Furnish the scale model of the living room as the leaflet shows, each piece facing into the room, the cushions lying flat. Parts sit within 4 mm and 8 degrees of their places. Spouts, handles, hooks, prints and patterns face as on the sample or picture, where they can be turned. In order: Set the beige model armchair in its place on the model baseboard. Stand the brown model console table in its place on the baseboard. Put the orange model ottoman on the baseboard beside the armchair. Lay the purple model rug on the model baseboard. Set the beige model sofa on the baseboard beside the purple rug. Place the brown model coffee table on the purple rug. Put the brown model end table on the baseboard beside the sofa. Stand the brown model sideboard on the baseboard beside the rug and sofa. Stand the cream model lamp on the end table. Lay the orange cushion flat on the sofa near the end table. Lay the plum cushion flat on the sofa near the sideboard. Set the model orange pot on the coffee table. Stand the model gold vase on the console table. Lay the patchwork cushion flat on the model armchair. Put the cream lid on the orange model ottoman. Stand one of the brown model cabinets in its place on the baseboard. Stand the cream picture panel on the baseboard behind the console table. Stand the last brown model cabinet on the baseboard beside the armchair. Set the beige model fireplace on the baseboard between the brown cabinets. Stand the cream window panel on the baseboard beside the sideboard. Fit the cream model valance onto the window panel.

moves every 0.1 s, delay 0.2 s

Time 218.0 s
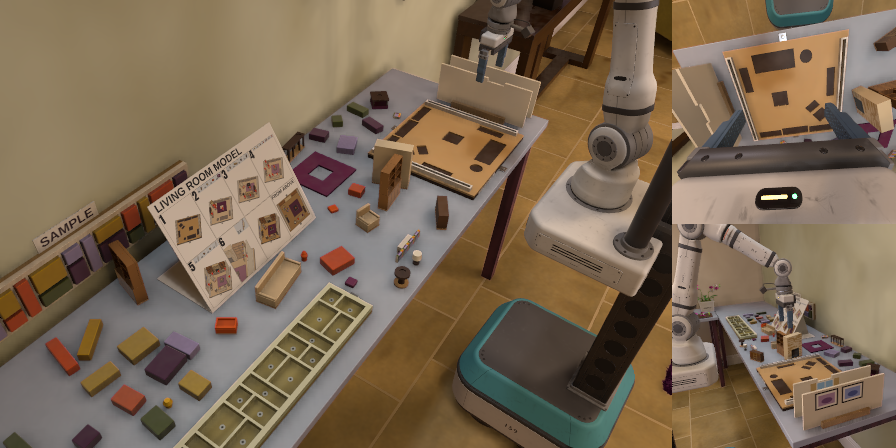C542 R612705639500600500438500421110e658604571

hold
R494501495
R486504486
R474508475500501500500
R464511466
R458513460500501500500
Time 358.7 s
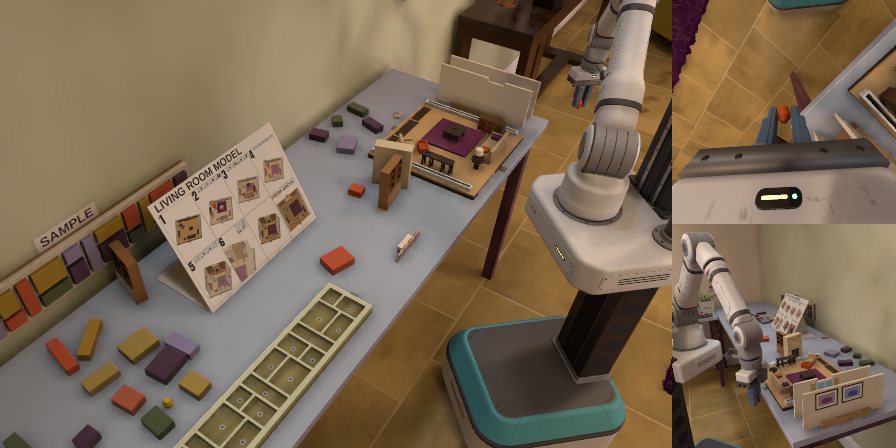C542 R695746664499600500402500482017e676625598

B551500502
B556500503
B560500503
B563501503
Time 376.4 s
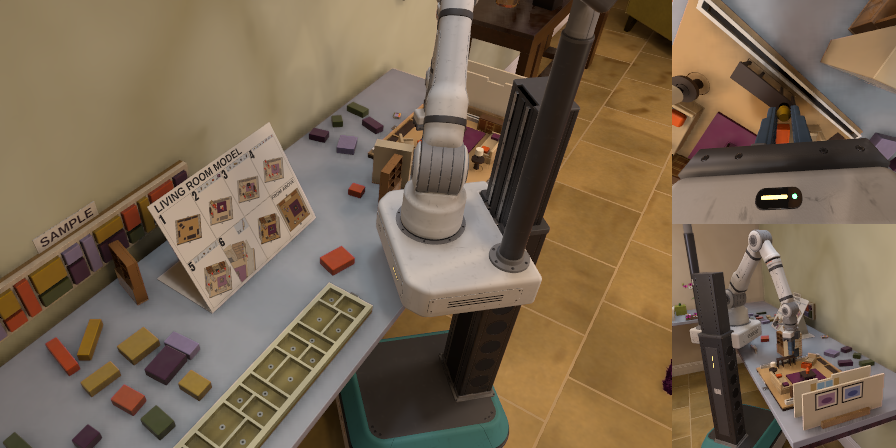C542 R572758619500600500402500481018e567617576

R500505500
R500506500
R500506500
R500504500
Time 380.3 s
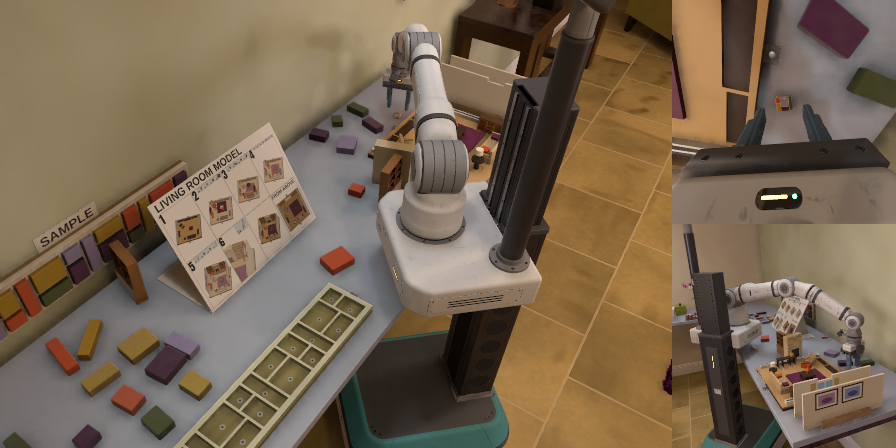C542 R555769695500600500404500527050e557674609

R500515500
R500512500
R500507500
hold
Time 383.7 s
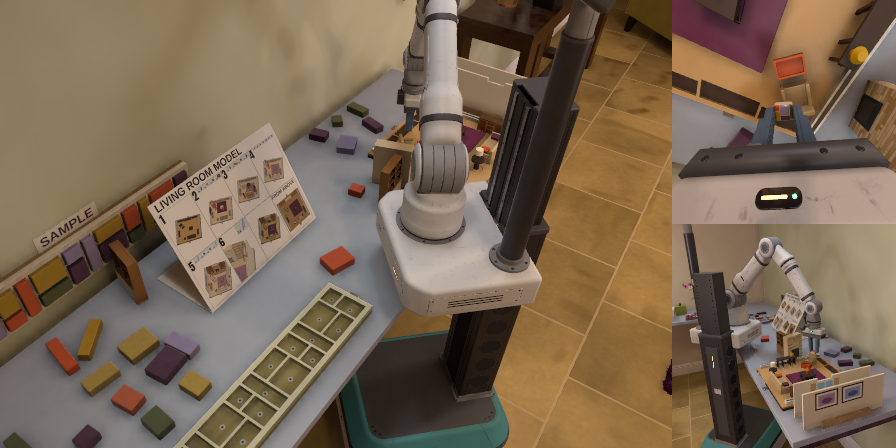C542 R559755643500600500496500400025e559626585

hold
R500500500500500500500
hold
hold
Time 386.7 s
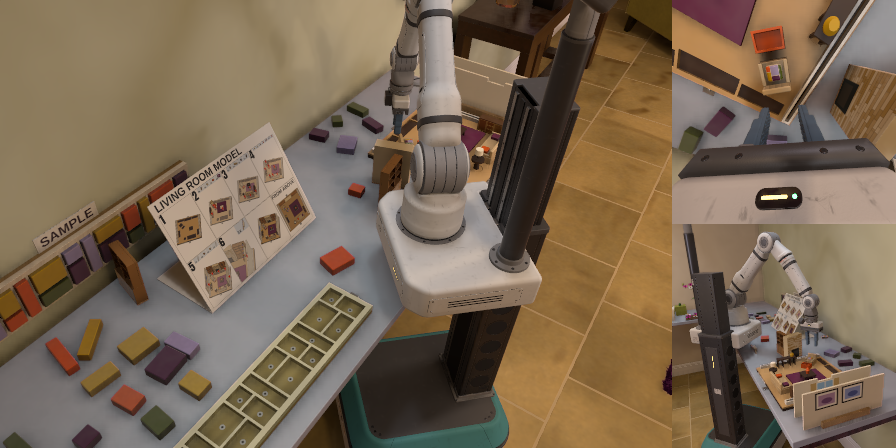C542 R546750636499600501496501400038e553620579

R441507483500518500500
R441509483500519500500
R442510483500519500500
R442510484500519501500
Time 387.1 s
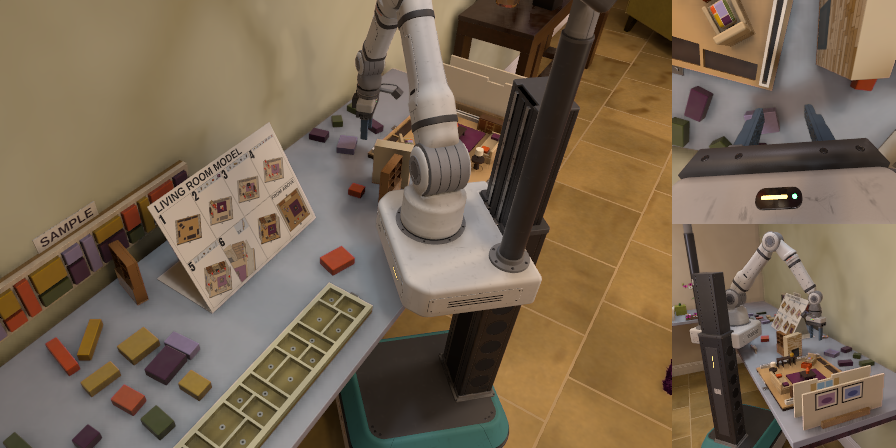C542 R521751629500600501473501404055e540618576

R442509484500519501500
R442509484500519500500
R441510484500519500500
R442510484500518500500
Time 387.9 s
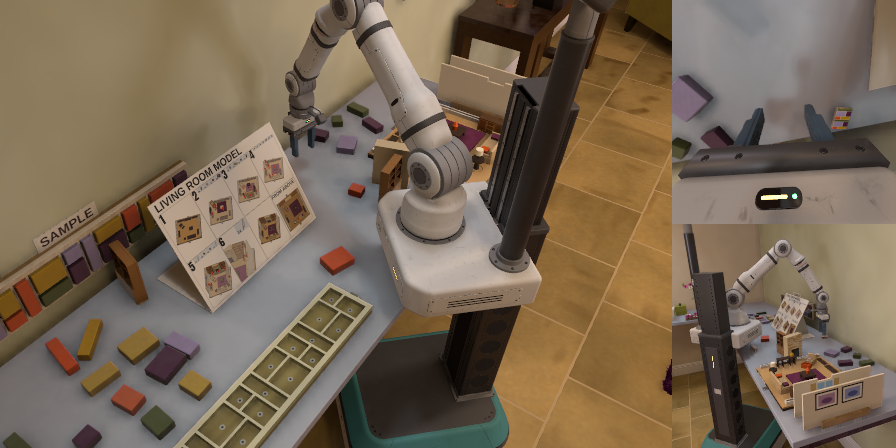C542 R474759615500600501429501429055e512627571

R470507491
R471508490
R471509490
R472510490
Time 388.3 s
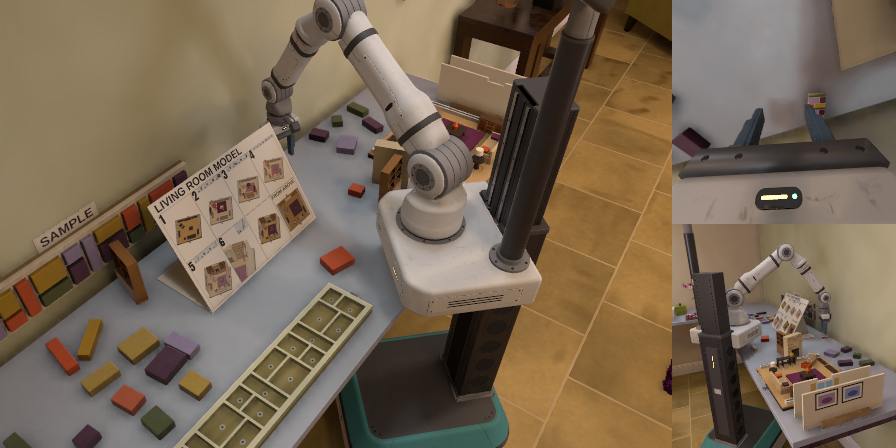C542 R459762611501600500424500435055e502633569

R476511490
R481510492
R489506495
hold
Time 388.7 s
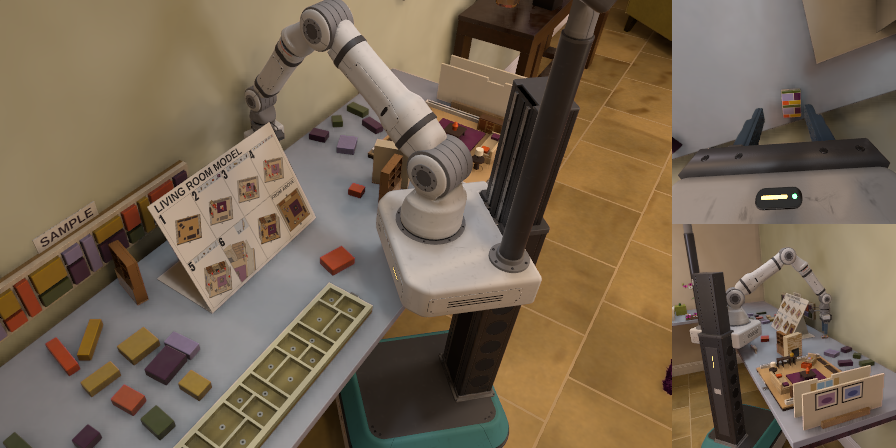C542 R448767606501600500424500435055e494639567

hold
R501500500
hold
hold
R500504500500501500500
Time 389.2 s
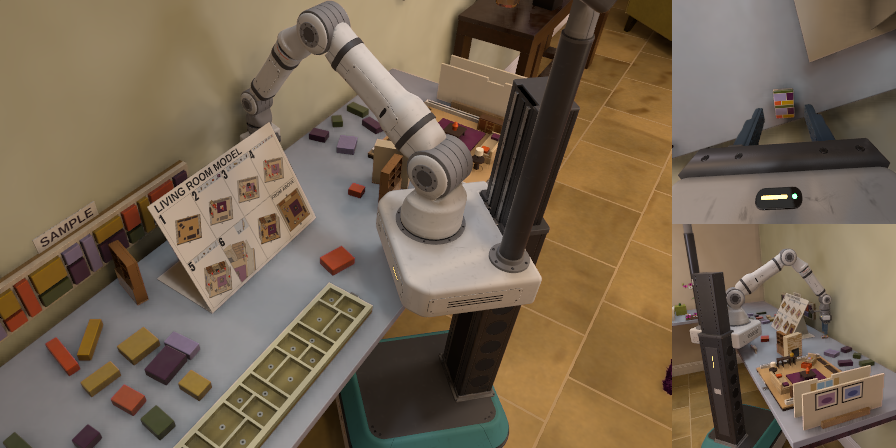C542 R447768606500600500424500435055e493640566

R499508500
R499513500
R500515500
R500515500
R500512500
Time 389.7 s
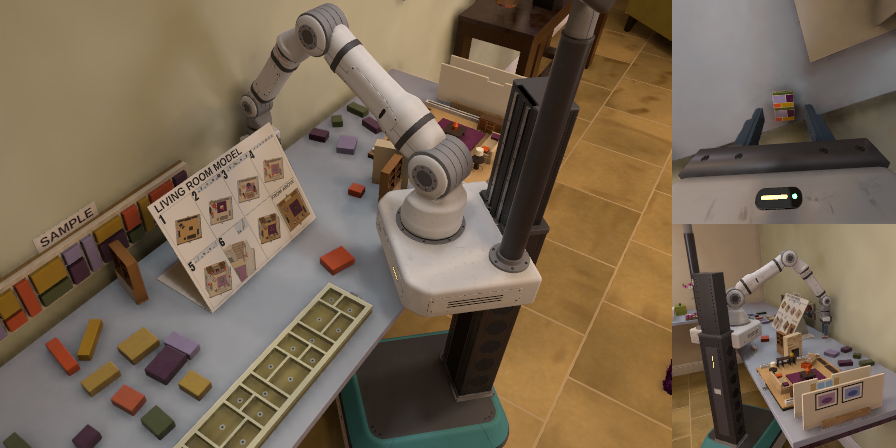C542 R446771606500600500423500436055e492642567

R500507500
hold
hold
R500500500501500500472
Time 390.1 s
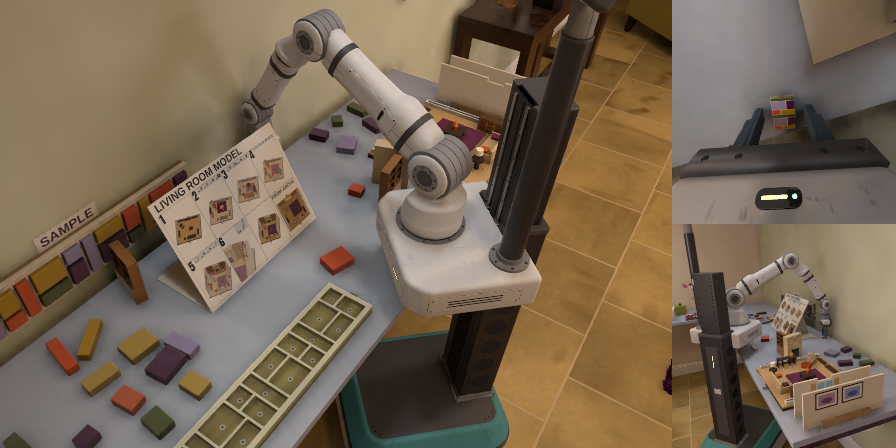C542 R446776606500600500423500436055e491645568

hold
hold
hold
hold
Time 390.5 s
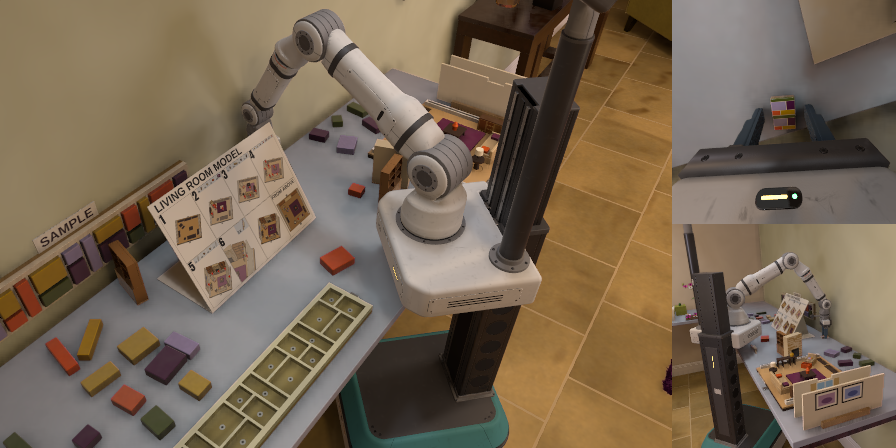C542 R446776606500600501423501436054e491645568

hold
hold
hold
R500499500500500500496
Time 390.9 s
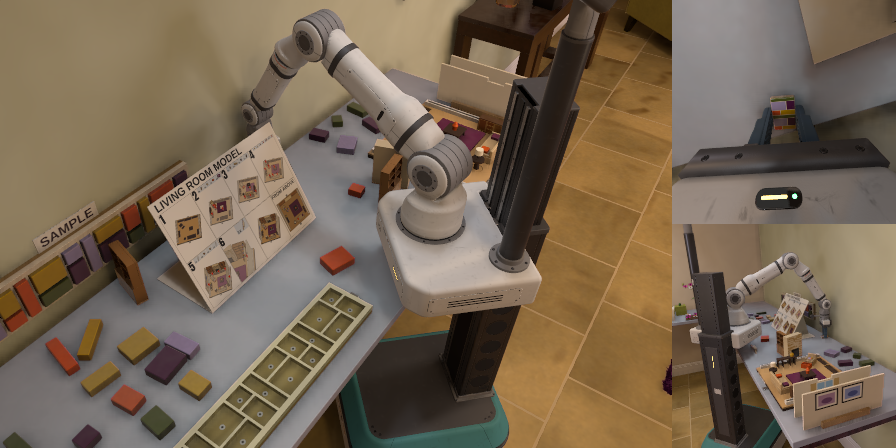C542 R446776606500600501423501436030e491645568

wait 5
R500487500
R503476502
R520473509
R540480516
R555485520500502500500
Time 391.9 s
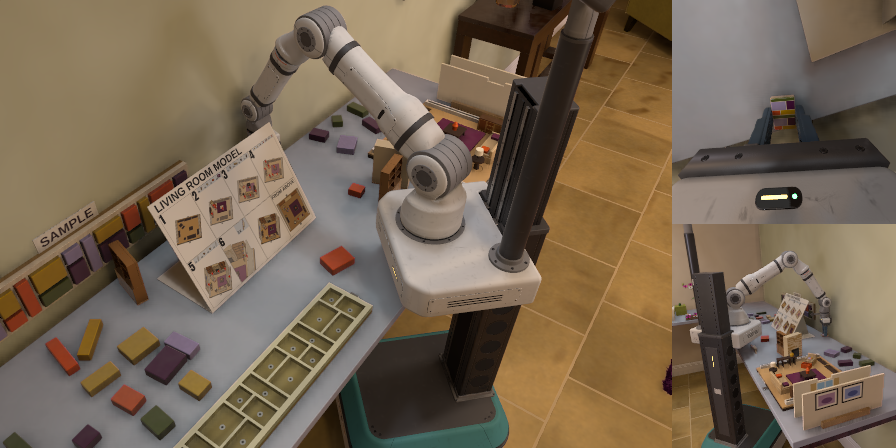C542 R447771606500600501423501436030e492642567

R561488519500503500500
R563490517500505500500
R562491517500508500500
R562490517500510499500
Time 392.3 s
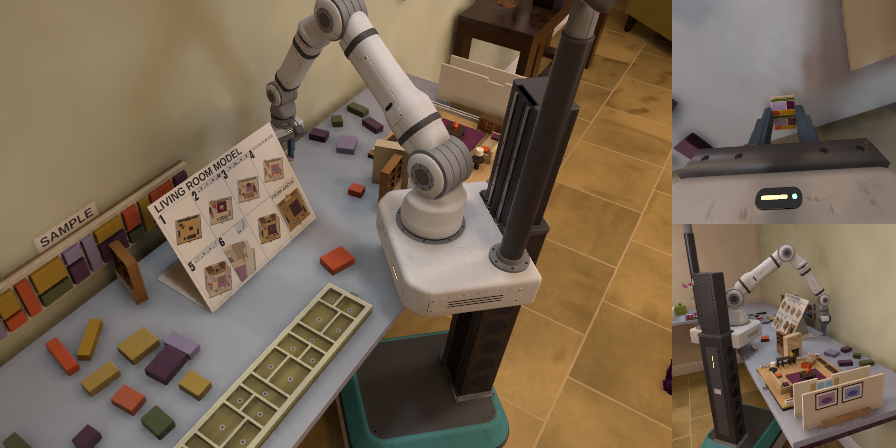C542 R470764614500600501421500438030e508631572

R563490516500510499500
R563491516500510499500
R563491516500511500500
R563491516500512500500
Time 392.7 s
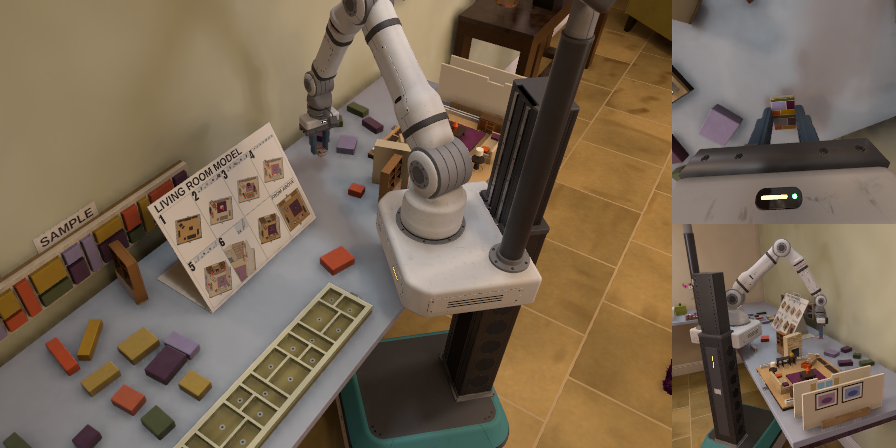C542 R495760621500600501414500449030e524624576

R562490516500512500500
R562491516500512499500
R562491517500512499500
R563492516499512499500
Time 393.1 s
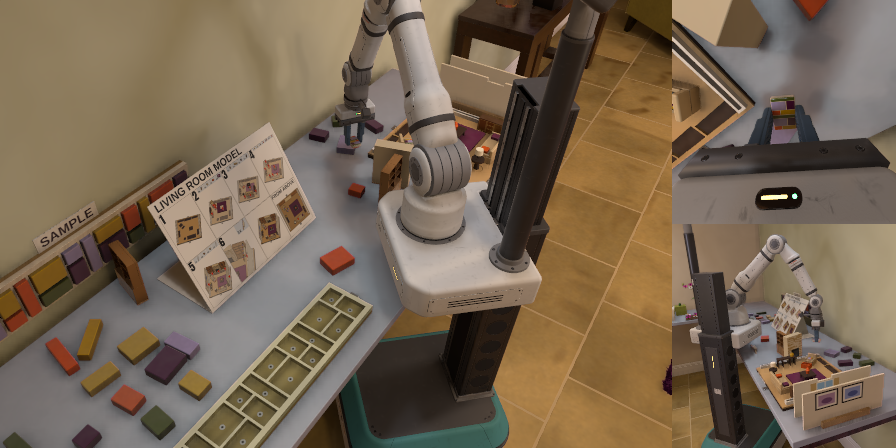C542 R521756628499600501407499464030e539621578

R563493516500512500500
R563496516500511500500
R562501516500510499500
R557512515500508499500
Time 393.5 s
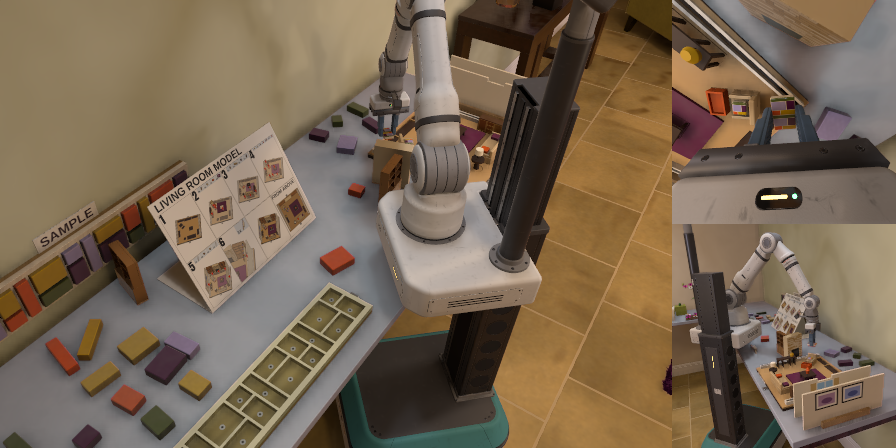C542 R547753634499600500402499481030e554620580

R549522513500507499500
R532526508500505500500
R515524504500503500500
R503515501
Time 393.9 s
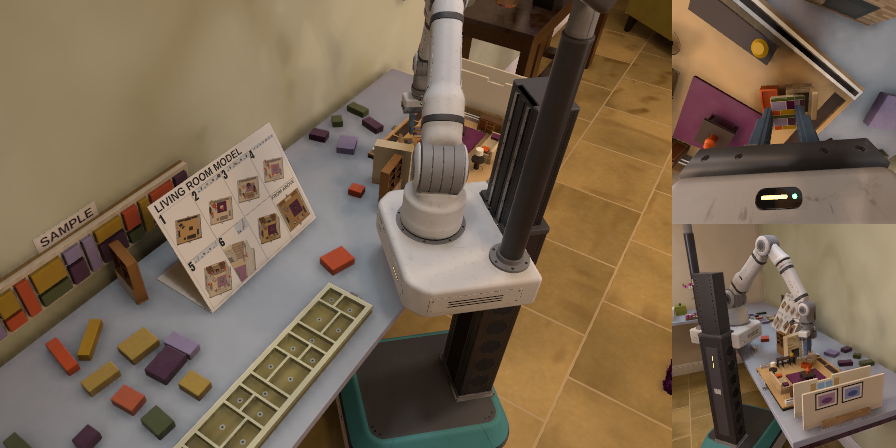C542 R567758640500600500400500491030e564625584

R500506500
hold
hold
R499501500
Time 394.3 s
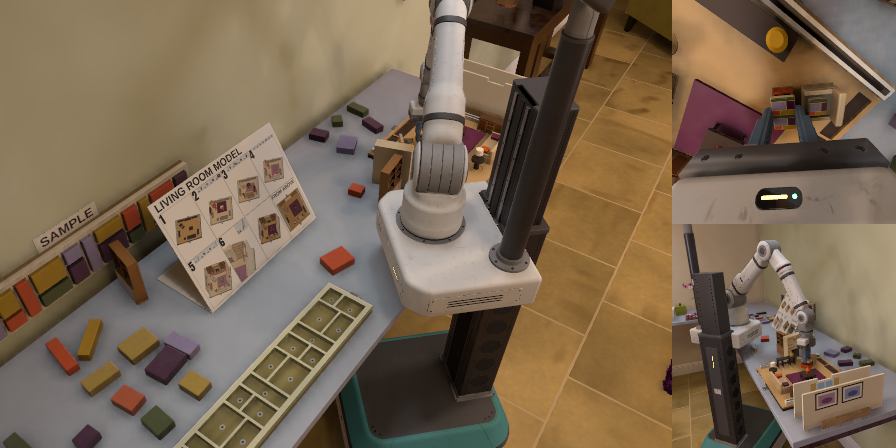C542 R571764641500600500400500494030e566630588

R499503500501501499500
R500504500
R500505499
R500506500
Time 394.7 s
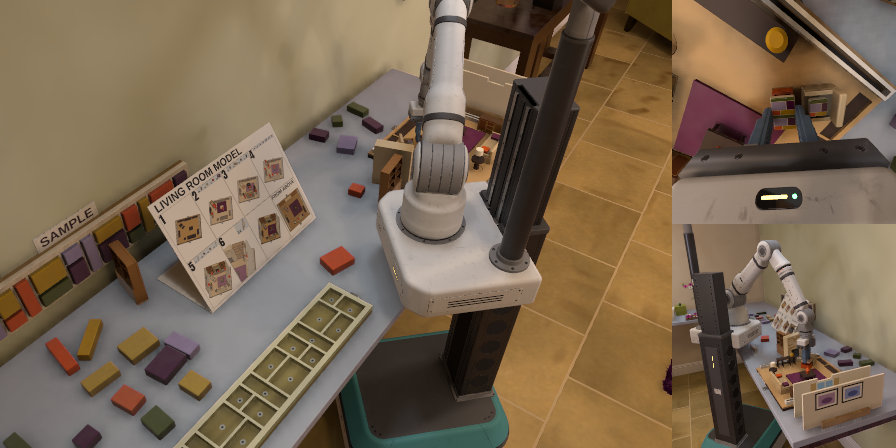C542 R571765641500600501400500494030e566630588

R500506500
R500505500
R500503500
hold
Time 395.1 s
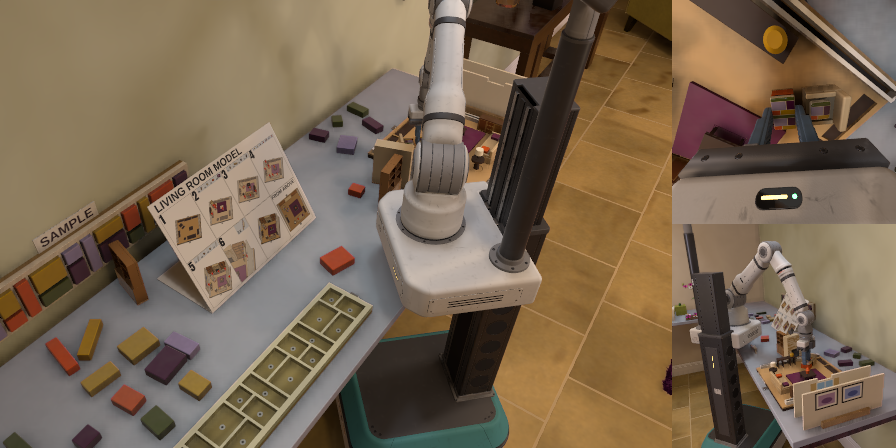C542 R571767641500600501400500495030e566632590

R500501500
hold
R500501500500500500510
R500501500500500500504
hold
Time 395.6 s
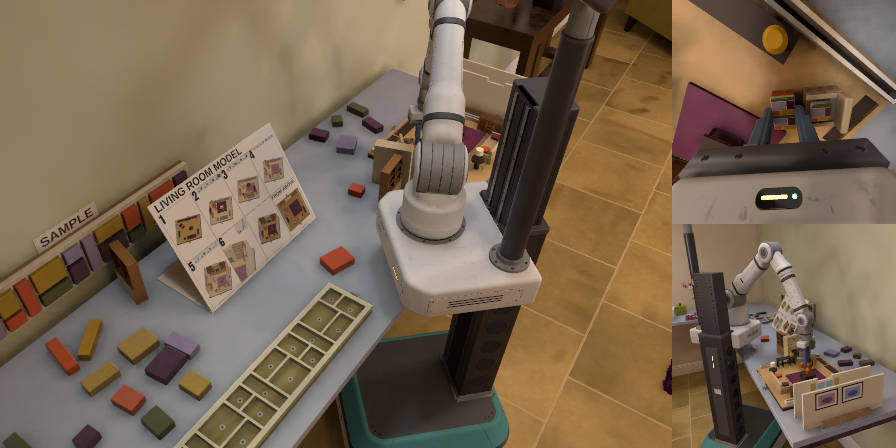C542 R571768641501600500400501495030e566632590

R500500500
hold
hold
hold
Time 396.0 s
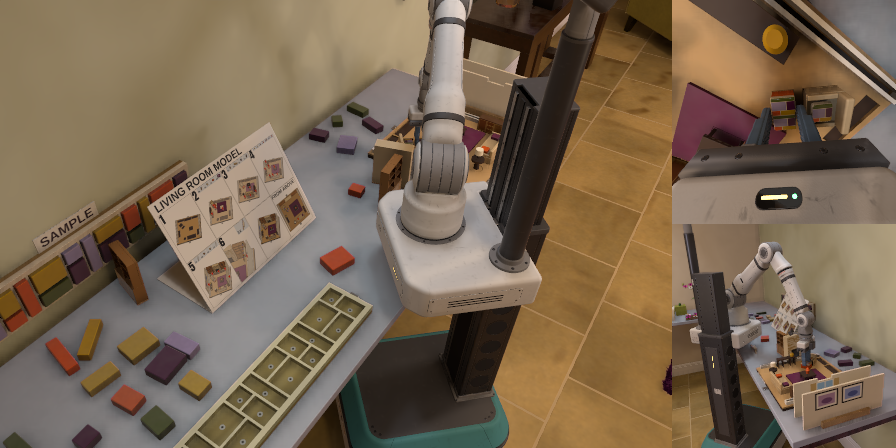C542 R571768641501600500400501495034e566632590

hold
R499488500
R497474499
R490459498
R479453495500500500516
R465455492
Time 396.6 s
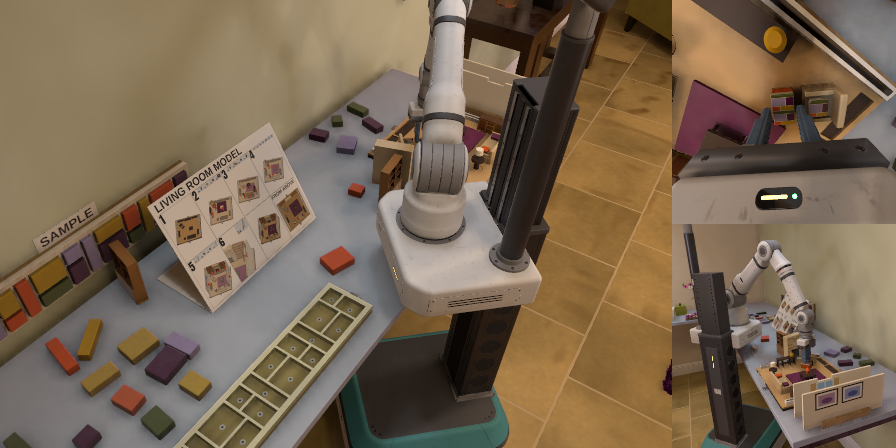C542 R571763641501600501400501495034e566629587

R453462489500499500500
R445473487500498500500
R441481486499497500500
R439488486499496500500
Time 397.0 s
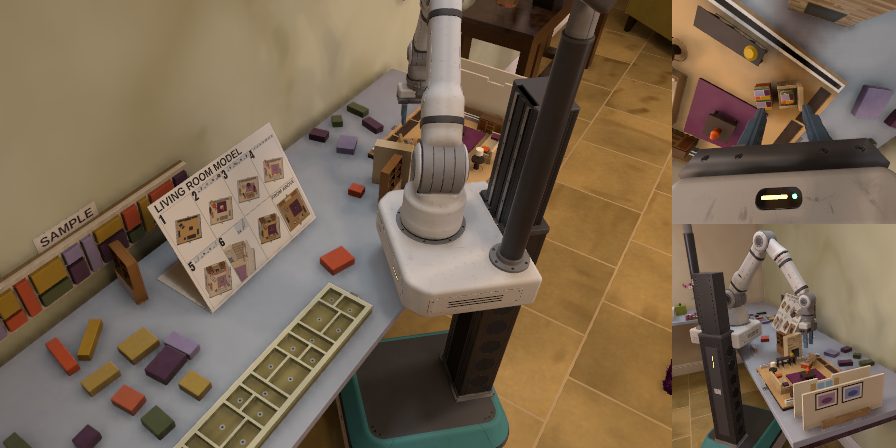C542 R555744637501600501400501494050e555615574

R438492486500495501500
R438494485500495501500
R438494485500495501500
R437494485500495500500
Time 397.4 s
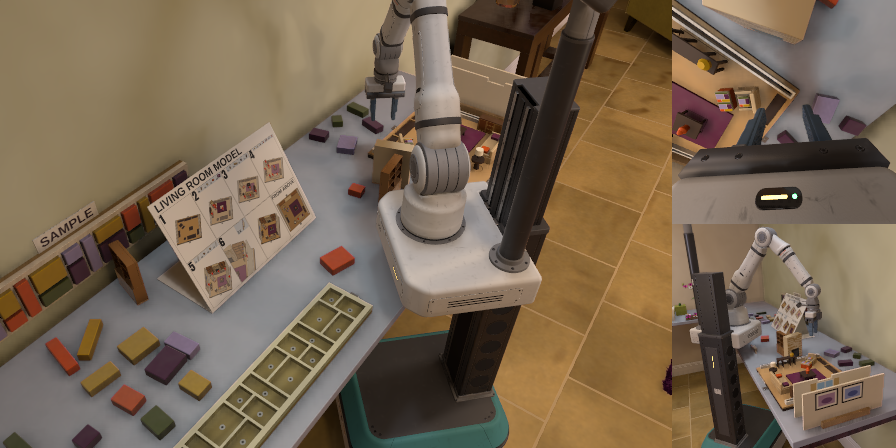C542 R530739631501600501401501488050e543612569

R437495485500495500500
R438495483499495501500
R439494482499495501500
R440494479500494501500
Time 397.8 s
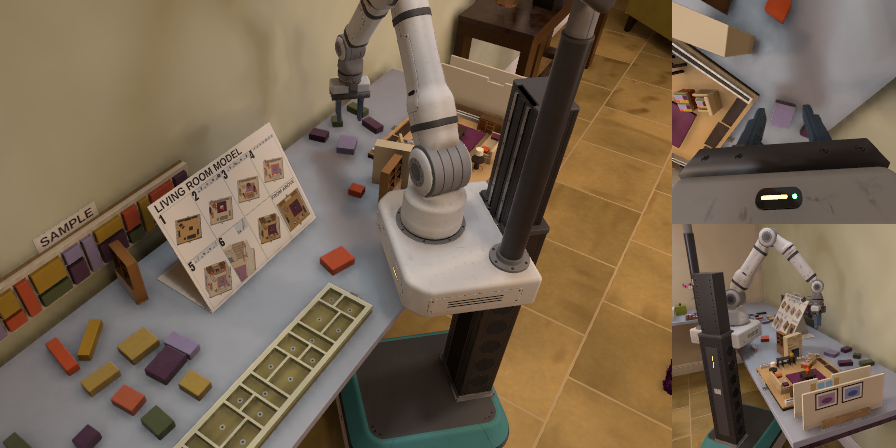C542 R504737624501600501402501481050e531613565

R440494477500494500500
R441494475500494500500
R443494473500494501500
R444494470500494501500
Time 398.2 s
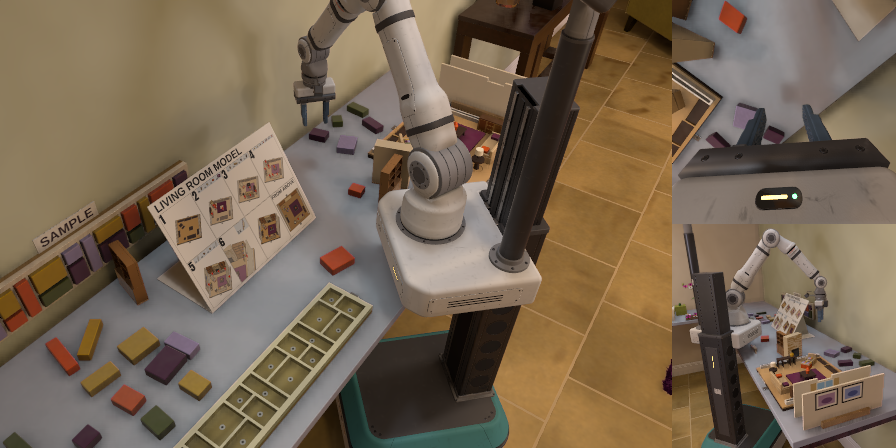C542 R480734615501600501404501473050e519614560

R445494468499494501500
R446494466499494500500
R448494464500494500500
R450493461500493501500
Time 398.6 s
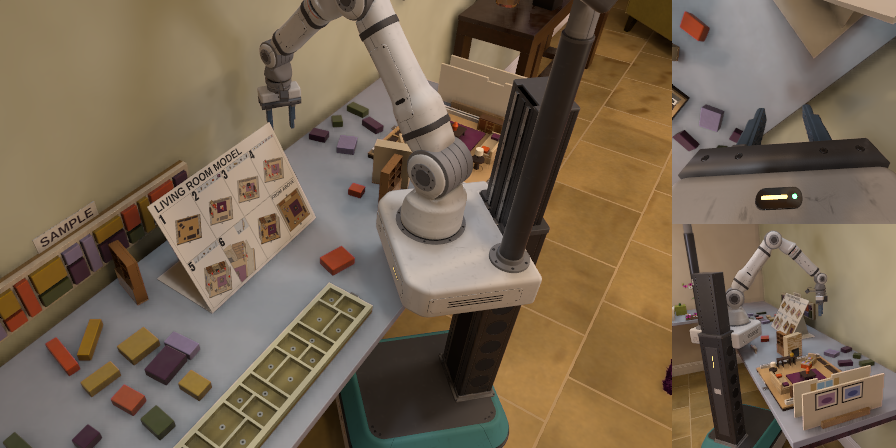C542 R457732603500600500406501465050e509616553

R451494458500493501500
R453494456499494501500
R455494454499494500500
R458494453500494500500
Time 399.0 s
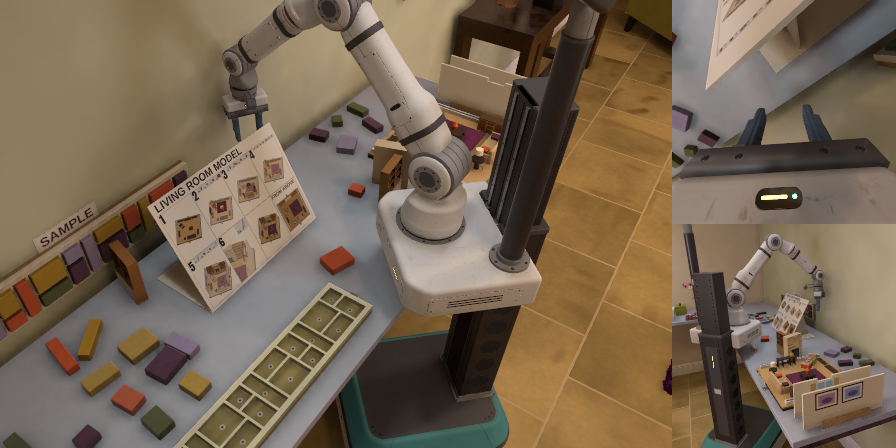C542 R436729586500600501410501456050e500619545

R460494451500494500500
R463494448500494501500
R465494447499494501500
R467494446499494500500
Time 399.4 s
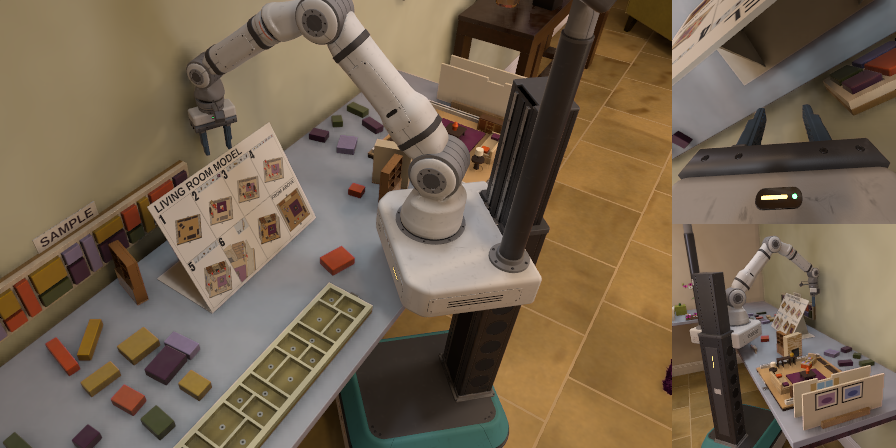C542 R419727567501600501414501449050e492622536

R468494445500495500500
R469494444500495500500
R470494444500495501500
R470494444499495501500
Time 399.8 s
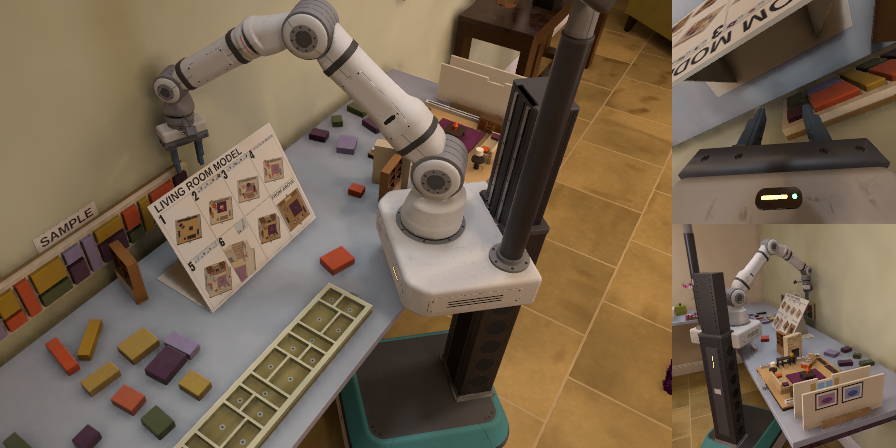C542 R407725547501600501418501443050e487624528

R469495444499496500500
R469496443500496500500
R469500444500496500500
R470506444500496501500
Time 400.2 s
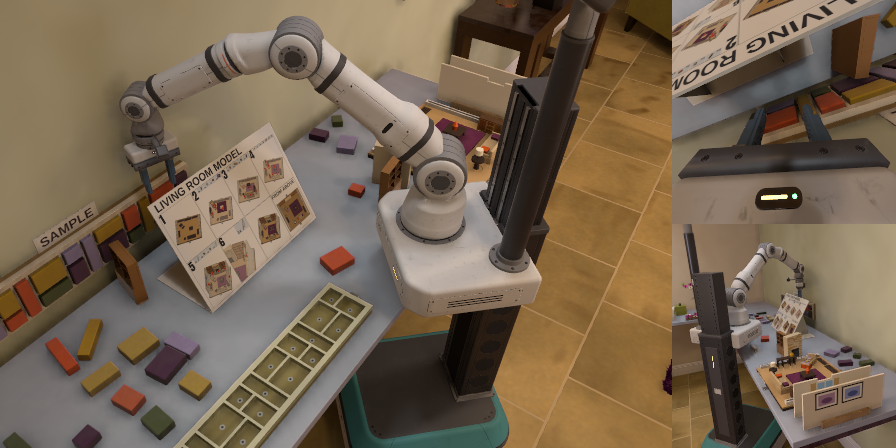C542 R393722521500600500422500437050e478632514

R472514447499497501500
R476526455
R481535466
R489535480500500500500
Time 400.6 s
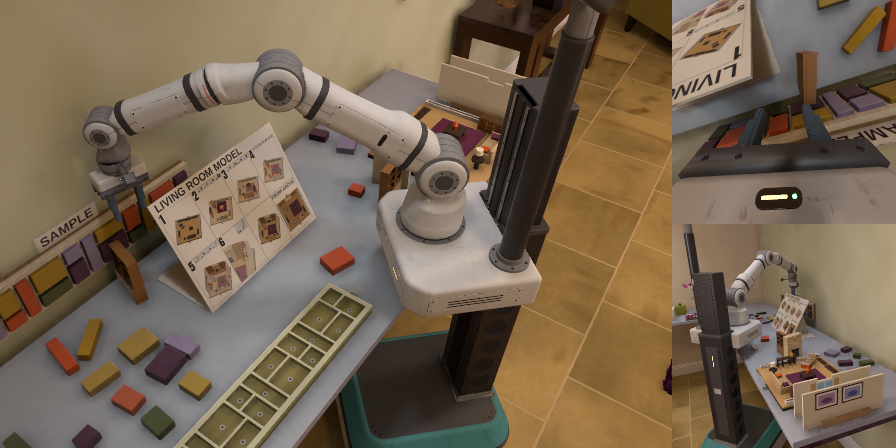C542 R381726498500600500425500433050e469646504

R496528491
R499515498
hold
hold
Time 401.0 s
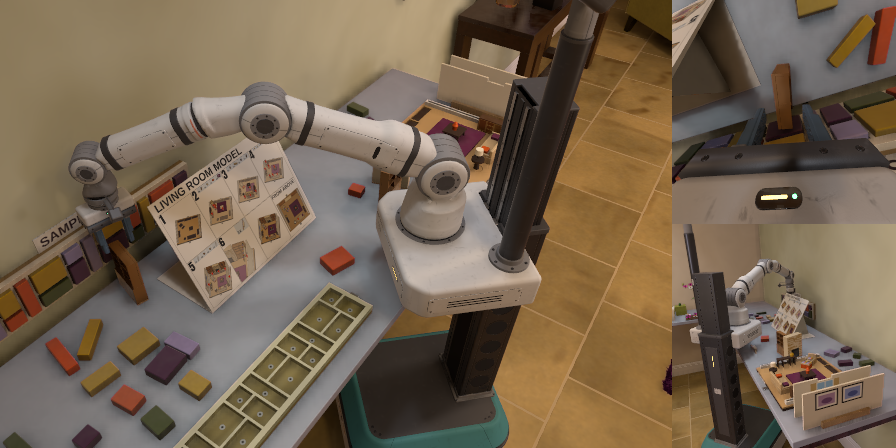C542 R377738491500600500425501433050e466655501

hold
hold
hold
R501504501
R501508503
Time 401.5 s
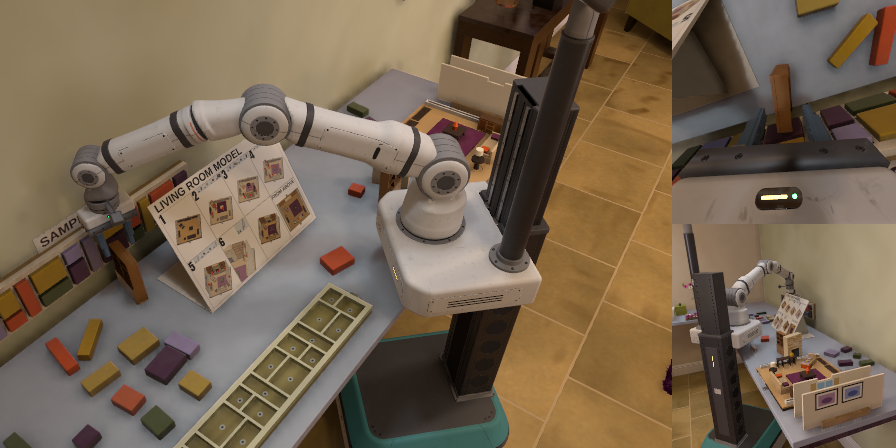C542 R377739491500600500425500433050e465655501

R501515503
R500519501
R500520500
R500518500
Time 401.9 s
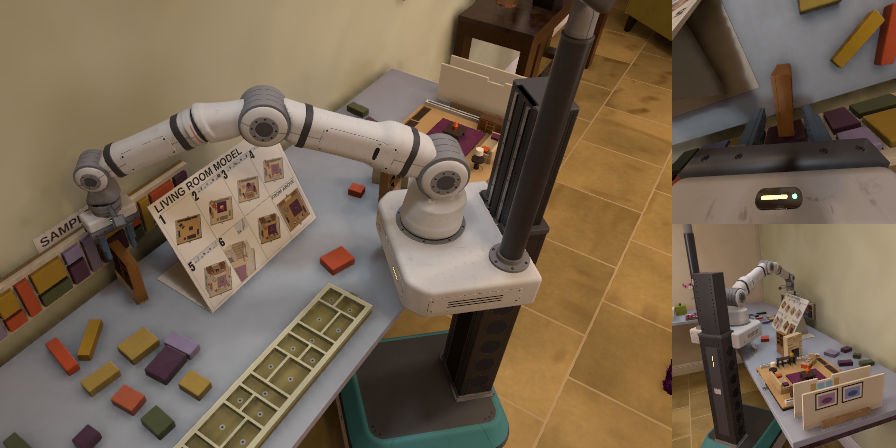C542 R377745492500600500425500433050e465657501

R500515500
R501512500
R501507500
hold
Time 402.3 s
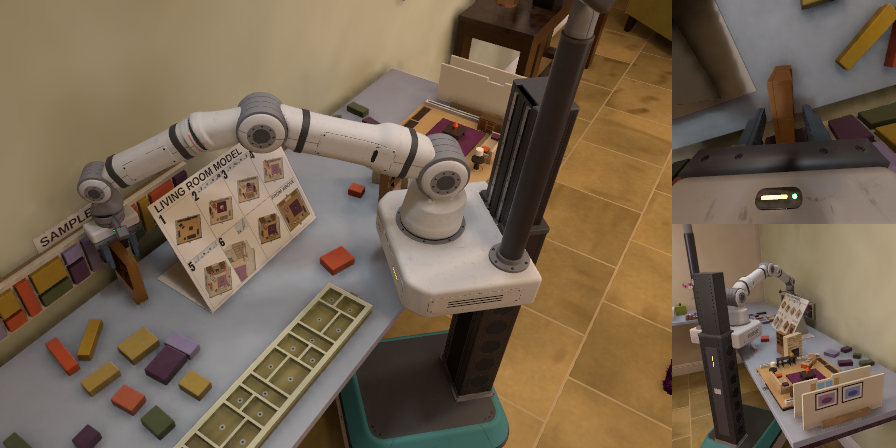C542 R377751492500600500425500433050e464660501

R500500500
R500500500500500500472
hold
hold
hold
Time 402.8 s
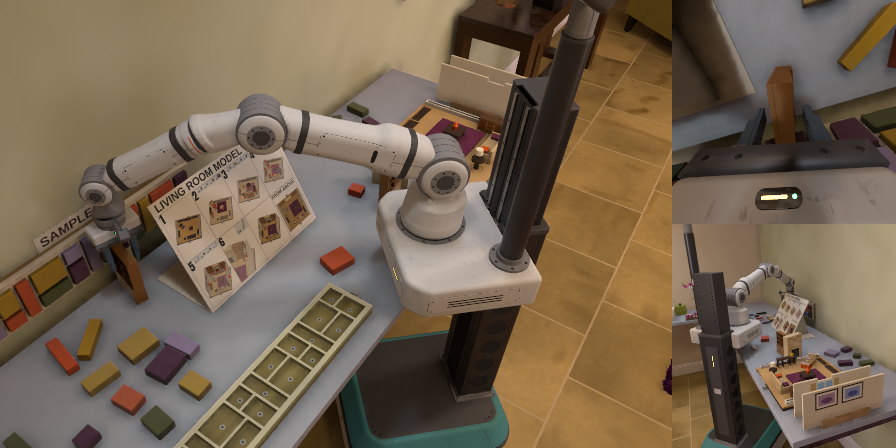C542 R377752492500600500425500433045e463661501

hold
hold
hold
R500499500500500500496
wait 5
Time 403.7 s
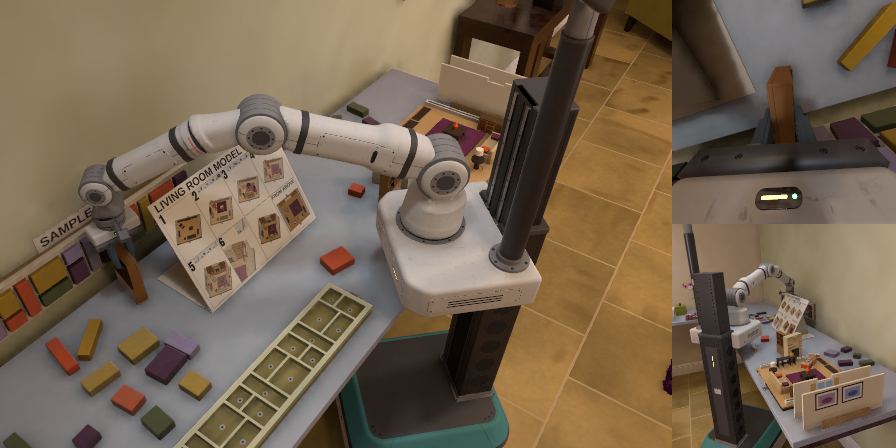C542 R377752492500600500425500433026e463661501

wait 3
R501484499
R503469495
R512460479
R521459465
R518450467500498500500
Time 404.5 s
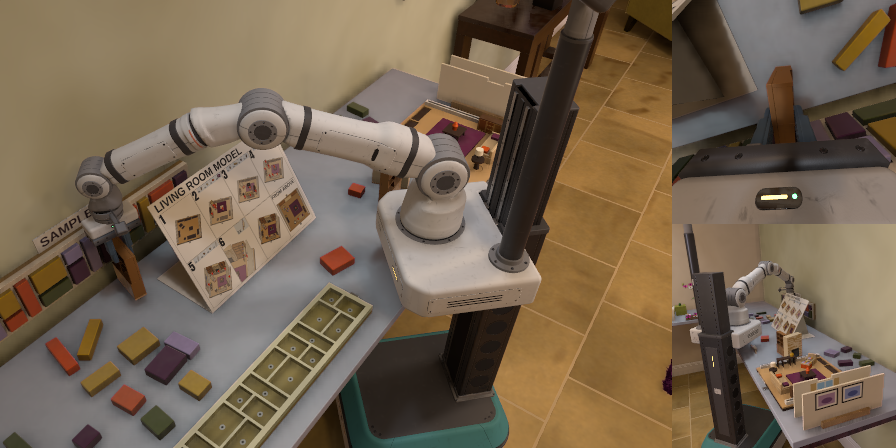C542 R377744490500600500425500433026e464658501

R510441482500496500500
R503439495500495500500
R502441500500494500500
R503437502500493500500
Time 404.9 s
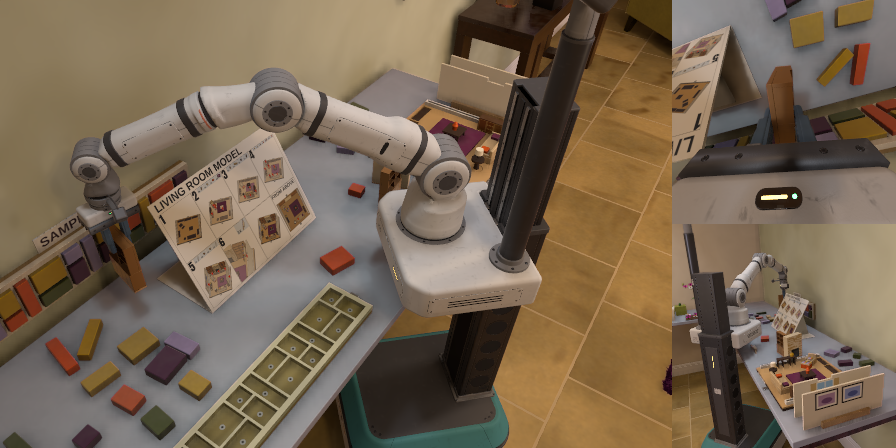C542 R384723480500600500428500431026e472644496

R506430506500492500500
R511427510500492500500
R518430515500491500500
R528438523500491500500
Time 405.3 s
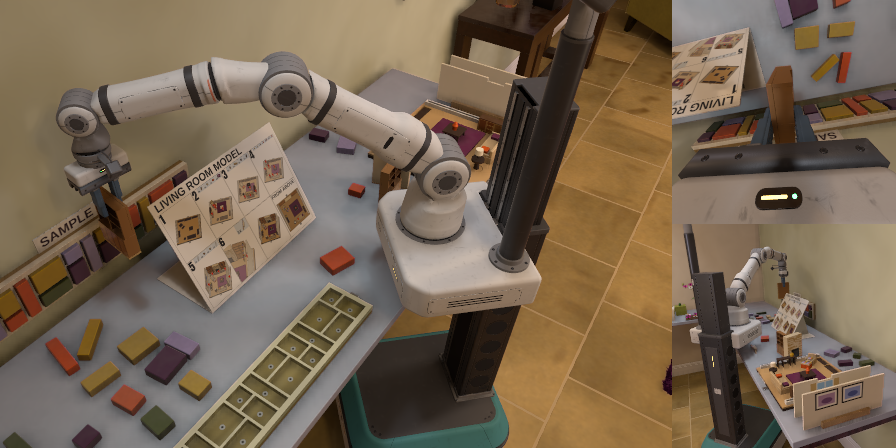C542 R386693482500600500436500423026e478634497

R538448531500490500500
R548467539500490499500
R554486544500489499500
R557503546500489499500
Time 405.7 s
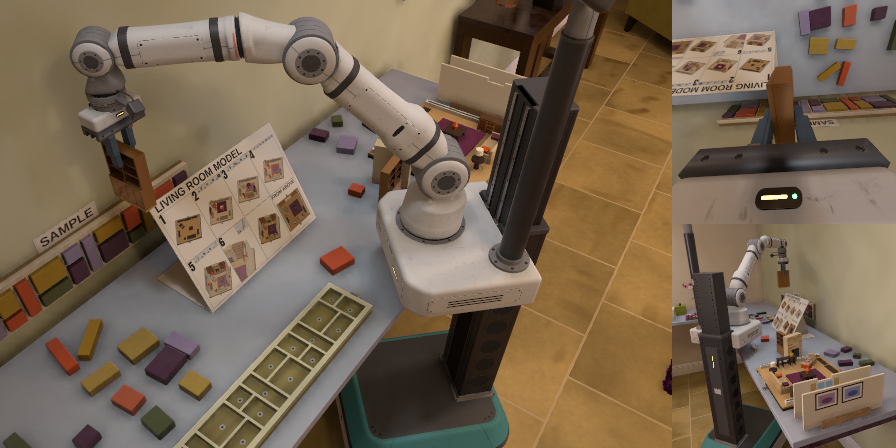C542 R398673491499600500446500416026e488622502

R558512547500489500500
R557516546500489500500
R557516546500489500500
R556516547500488499500
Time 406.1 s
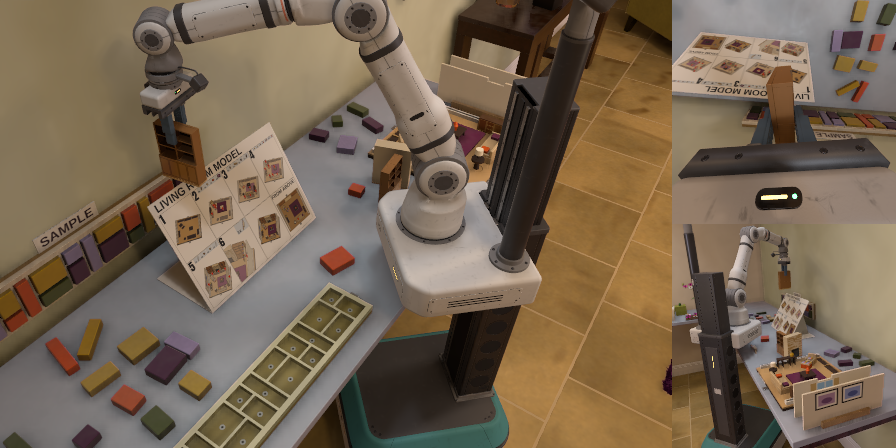C542 R424676512499600500462499407026e516602511

R555516548500488499500
R553516549501488499500
R552516550501488500500
R551516551500488500500
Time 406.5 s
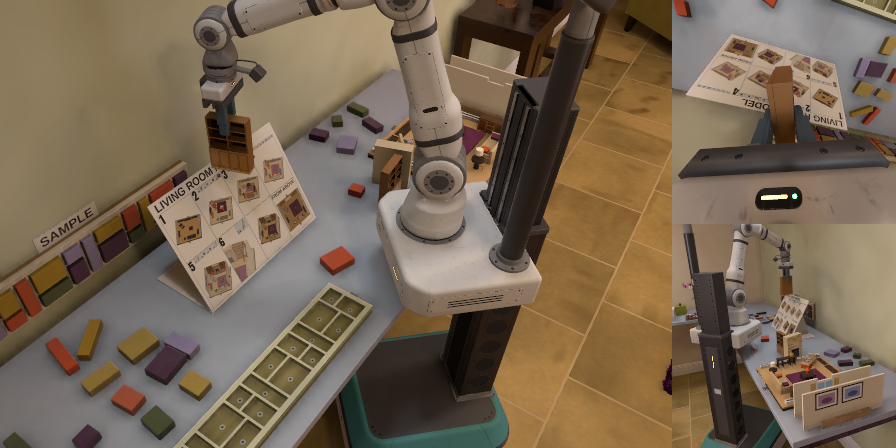C542 R446683532499600500478500402026e533596516

R550516553500488499500
R548516555501488499500
R547516556501488499500
R546516557500488500500
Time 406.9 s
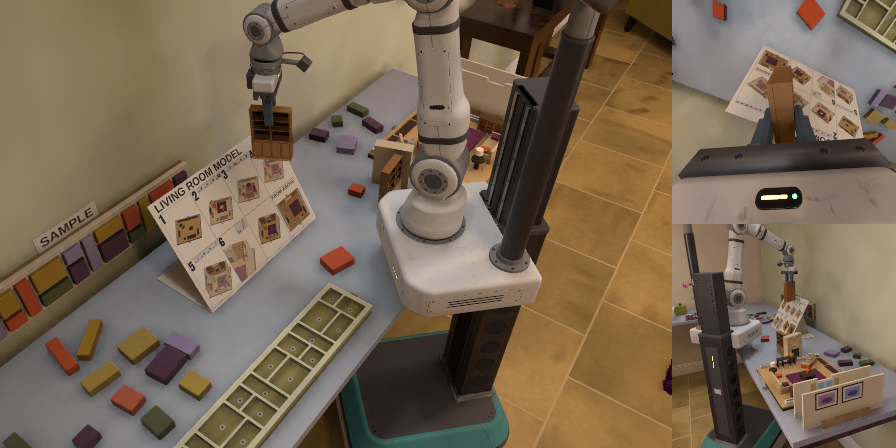C542 R467690553500600500495499400026e544594517

R544517559500488500500
R541517561501488500500
R540517562501488499500
R539517563501488499500
